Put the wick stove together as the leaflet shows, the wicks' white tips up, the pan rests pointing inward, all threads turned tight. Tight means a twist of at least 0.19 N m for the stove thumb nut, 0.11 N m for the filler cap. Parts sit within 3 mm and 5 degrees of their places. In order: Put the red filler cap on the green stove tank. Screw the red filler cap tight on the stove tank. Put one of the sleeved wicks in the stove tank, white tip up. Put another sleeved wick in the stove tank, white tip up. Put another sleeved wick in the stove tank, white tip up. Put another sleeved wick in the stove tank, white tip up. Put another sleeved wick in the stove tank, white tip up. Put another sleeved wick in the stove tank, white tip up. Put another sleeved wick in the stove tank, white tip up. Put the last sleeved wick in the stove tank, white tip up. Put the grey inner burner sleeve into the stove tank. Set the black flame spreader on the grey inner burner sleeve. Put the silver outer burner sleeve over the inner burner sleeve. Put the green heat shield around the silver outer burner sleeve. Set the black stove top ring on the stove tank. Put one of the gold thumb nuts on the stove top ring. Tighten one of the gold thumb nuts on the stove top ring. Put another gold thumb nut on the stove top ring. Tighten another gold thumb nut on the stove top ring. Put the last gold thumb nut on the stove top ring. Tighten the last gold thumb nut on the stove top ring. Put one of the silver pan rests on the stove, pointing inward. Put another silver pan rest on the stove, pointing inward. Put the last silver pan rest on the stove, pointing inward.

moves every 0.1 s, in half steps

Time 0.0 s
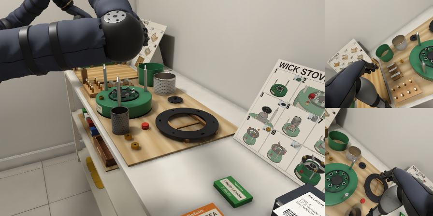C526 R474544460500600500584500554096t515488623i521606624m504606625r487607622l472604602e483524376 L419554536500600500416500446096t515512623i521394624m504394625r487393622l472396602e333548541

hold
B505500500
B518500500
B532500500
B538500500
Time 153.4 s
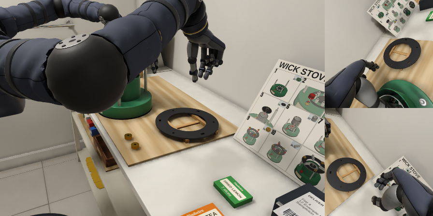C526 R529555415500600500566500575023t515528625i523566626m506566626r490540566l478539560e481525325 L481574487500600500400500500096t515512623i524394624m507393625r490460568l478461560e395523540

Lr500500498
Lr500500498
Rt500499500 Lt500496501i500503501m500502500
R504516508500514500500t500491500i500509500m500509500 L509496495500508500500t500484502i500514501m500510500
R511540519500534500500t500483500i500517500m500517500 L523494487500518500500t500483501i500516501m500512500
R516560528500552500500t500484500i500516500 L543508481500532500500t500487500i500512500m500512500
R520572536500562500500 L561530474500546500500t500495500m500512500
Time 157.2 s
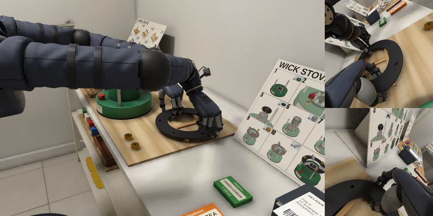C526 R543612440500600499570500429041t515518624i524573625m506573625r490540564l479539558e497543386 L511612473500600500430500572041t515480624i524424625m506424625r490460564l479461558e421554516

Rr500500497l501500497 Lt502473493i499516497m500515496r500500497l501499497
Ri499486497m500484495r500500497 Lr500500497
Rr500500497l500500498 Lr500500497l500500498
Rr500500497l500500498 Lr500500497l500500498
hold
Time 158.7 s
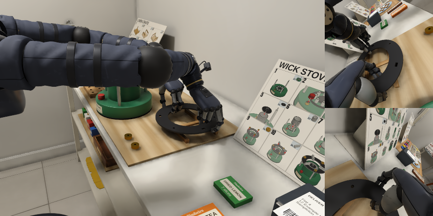C526 R543607440500600499570500429040t515518624i524573625m507573625r490543556l478542551e497541385 L511607473500600500430500572041t515480624i524425625m506424625r490457556l478459551e421551516

hold
R500494500t502529492i499487497m499485495 L498494499
R499480502 L497480500
R496460502t503529492 L493460502500498500500
R488442509501496498500e502468494 L485440506500496500500
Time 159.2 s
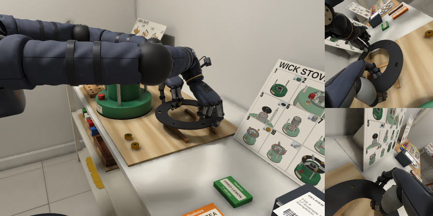C526 R543602441500600500571500429039t515518624i524572625m506573625r490543556l478542551e497539385 L510602474500600500430500571041t515480624i524425625m506424625r490457556l478459551e420549518

R480430515500494500500 L474428510500494500500
R470426525500492500500t503527493i498488497m500486495 L462428516500492500500
R462432532500490500500 L451432520500490500500e462454549
R455440538500488500500t502525494i499489498m500487496e496468515 L443438524500488500500e454454553
R451446543499488502500e493464522 L436446526499486502500e446460549
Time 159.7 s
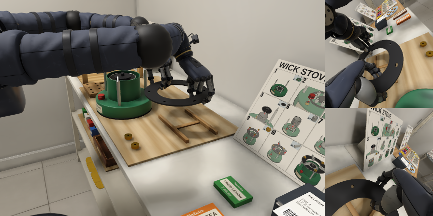C526 R533584449501600500577500436040t515518624i524573625m506573625r490543556l478542551e497530386 L498584479500600500423500564040t515480624i524425625m506424625r490457556l478459550e411537530

R447452545499486502500e491458528 L432452528499486502500
R445456548500484500500e487448533 L429456528499486502500
R442462551500484500500t502524494e483446535 L428462530499484502500
R439468551500484500500t502523495i499490498m500488496e479450540 L425468530499484502500
R438472553500484500500e478456541 L425472530500484503500
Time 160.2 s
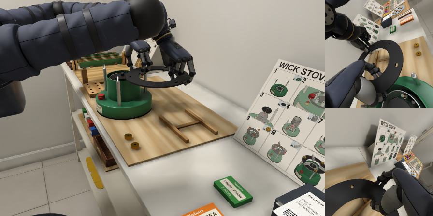C526 R517573463501600499586499448040t515518624i524573625m506573625r490543556l478542551e493516395 L478573487500600500415500552040t515480624i524425625m506424625r490457556l478459550e392529542

R438474553499484502500e479472542 L424474532502484501500
R437478555500484503500e479482542 L422478531500484500500
R434482555502484501500 L422482531499484502500
R433484557500484500500t502525494i498489498m499487496 L421484532499484502500
R433488557500484500500 L421490532499484502500
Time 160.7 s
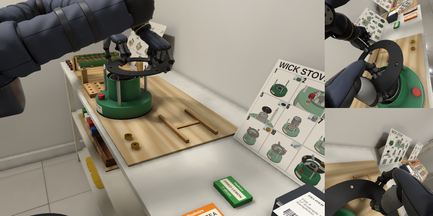C526 R499569478500600499593500462040t515518624i524572625m506573625r490543556l478542551e487511407 L456569496500600499407500538040t515480624i524425625m506424625r490457556l478459550e370527549

R434496555500484500500 L425496530499484502500
R440502550500484500500e474498546 L432502528500484500500
R456510537500488500500e480500535 L451508520502490501500
R473512522500494500500e488504521 L470512512500494503500
R488510509 L486508504
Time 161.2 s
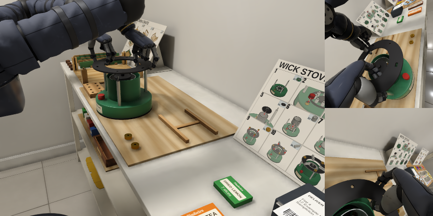C526 R487570489500600499596499472040t515518624i523572625m506573625r490543556l478542551e481512418 L442571502499600499404499528040t515480624i524425625m506424625r490457556l478459550e352529551

hold
L500500497500500500500
hold
Rt502524494m500488496
R500500500
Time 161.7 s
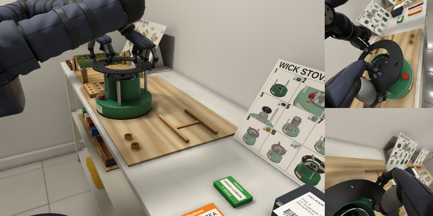C526 R487571489500600499596500472040t515518624i523572625m506573625r490543556l478542551e481512418 L442571501499600499404499528040t515480624i524425625m506424625r490457556l478459550e351529551

R500506500 L500506500
R500512500500498500500 L500514497
R500512500 L500514497t504472492i498515497
R500510500 L500510500501500498500
R498510499 L500510500
